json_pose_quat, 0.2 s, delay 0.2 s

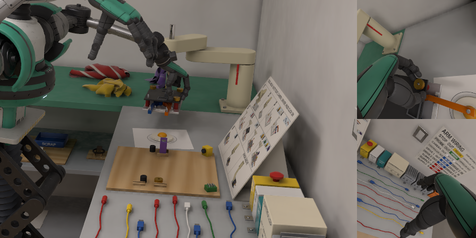R 393 -472 456, 0 0 -100, 100 0 0, 96, tips 15 -12 123, 21 106 124, 4 106 125, -13 107 122, -28 104 102. L 466 424 133, -1 -1 -100, -80 -60 1, 31, tips 15 -23 125, 24 -69 125, 6 -70 126, -10 -42 61, -22 -40 55. Base. Camera 566 -1638 713, -4 95 -31, 99 7 8
{"right": {"position": [0.393, -0.472, 0.456], "rotation": [0.002, 0.707, 0.707, 0.001], "gripper": 0.096, "thumb": [0.015, -0.012, 0.123], "index": [0.021, 0.106, 0.124], "middle": [0.004, 0.106, 0.125], "ring": [-0.013, 0.107, 0.122], "little": [-0.028, 0.104, 0.102]}, "left": {"position": [0.466, 0.424, 0.133], "rotation": [0.007, 0.895, -0.446, 0.001], "gripper": 0.031, "thumb": [0.015, -0.023, 0.125], "index": [0.024, -0.069, 0.125], "middle": [0.006, -0.070, 0.126], "ring": [-0.010, -0.042, 0.061], "little": [-0.022, -0.040, 0.055]}, "base": [0.000, 0.000, 0.000]}

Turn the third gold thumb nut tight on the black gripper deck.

{"right": {"rotation": [0.001, 0.707, 0.707, 0.002]}, "left": {"position": [0.467, 0.426, 0.134], "rotation": [0.004, 1.000, -0.010, 0.000], "gripper": 0.032, "index": [0.024, -0.070, 0.125], "middle": [0.006, -0.071, 0.126], "ring": [-0.010, -0.042, 0.064], "little": [-0.022, -0.040, 0.058]}}
